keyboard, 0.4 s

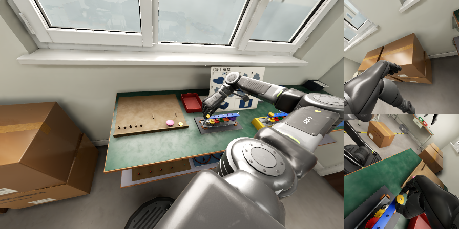R 253 465 443, 1 100 0, -88 1 -47, 10, tips 14 29 124, 16 64 125, 7 44 71, -10 40 63, -21 39 57. L -447 312 16, 0 100 0, 71 0 -70, 96, tips 15 12 123, 21 -106 124, 4 -106 125, -13 -107 122, -28 -104 102. Base. Head -46 41. Camera 560, 7 73 68, 99 -10 0

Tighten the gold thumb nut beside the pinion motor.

R> e43 x10 middle 0 0 -3 ring 0 0 -3 little -1 0 -3 L> d1 s1
